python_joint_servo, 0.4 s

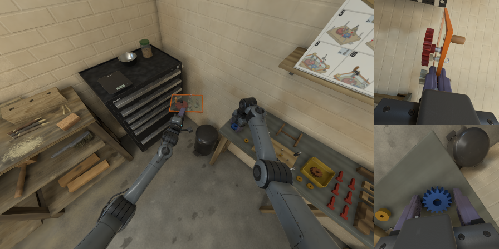R joints 53 7 6 37 -21 -91 -94, 682 -319 15, 0 0 -100, 96 29 0, 64. L joints 27 4 -36 70 13 -5 108, 735 24 113, 95 -30 0, 0 0 100, 6. Torso joints 666. Base. Head 0 56. Camera 231 0 707, 56 0 -83, 0 -100 0
right.servo_j([0.926, 0.125, 0.098, 0.647, -0.374, -1.581, -1.646])
right.gripper.move(0.064)
left.servo_j([0.472, 0.071, -0.625, 1.215, 0.228, -0.080, 1.885])
left.gripper.move(0.006)
torso.move(0.666)
base.move(0.000, 0.000, 0.000)
head.move(-0.002, 0.978)

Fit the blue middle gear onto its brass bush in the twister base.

right.servo_j([0.931, 0.125, 0.098, 0.643, -0.373, -1.582, -1.646])
right.gripper.move(0.040)
left.servo_j([0.474, 0.069, -0.625, 1.208, 0.232, -0.063, 1.885])
left.gripper.move(0.000)
